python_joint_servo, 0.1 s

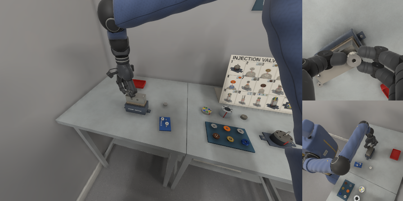R joints 125 6 -105 106 -69 30 149, 620 156 116, 0 0 -100, 74 67 0, 16, tips 0 -21 159, 15 18 160, -15 19 161. Torso joints 504. Base. Head 3 40. Camera 140 3 479, 76 4 -65, 5 -100 0
arm.servo_j([2.187, 0.111, -1.840, 1.856, -1.209, 0.527, 2.593])
arm.gripper.move(0.016)
arm.move_thumb(0.000, -0.021, 0.159)
arm.move_index(0.015, 0.018, 0.160)
arm.move_middle(-0.015, 0.019, 0.161)
torso.move(0.504)
base.move(0.000, 0.000, 0.000)
head.move(0.053, 0.701)

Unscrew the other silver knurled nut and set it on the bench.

arm.servo_j([2.208, 0.108, -1.866, 1.860, -1.174, 0.539, 2.358])
arm.gripper.move(0.000)
arm.move_thumb(0.000, -0.006, 0.149)
arm.move_index(0.015, 0.006, 0.153)
arm.move_middle(-0.015, 0.006, 0.153)
head.move(0.055, 0.701)
